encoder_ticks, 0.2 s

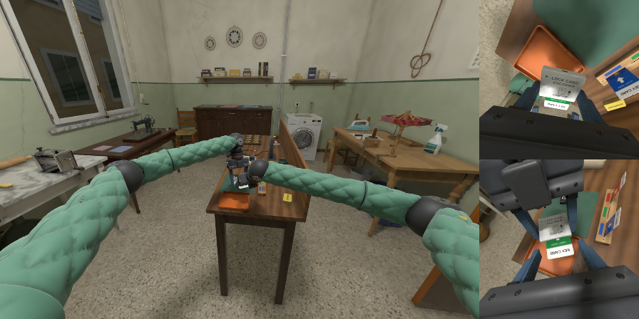R joints 81 27 -84 101 48 -62 51, 883 86 931, 61 35 -71, 50 -87 0, 72. L joints 87 27 -85 69 100 -96 73, 929 118 919, -22 -13 -97, 49 -87 0, 70. Torso joints 587. Camera 159 13 1381, 91 12 -40, 13 -99 0
2969,2354,1094,3195,2599,1346,2632,72,3038,2353,1080,2838,3186,952,2876,70,587

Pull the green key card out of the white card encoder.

2963,2350,1090,3186,2592,1355,2632,72,3038,2353,1080,2839,3186,952,2876,61,587
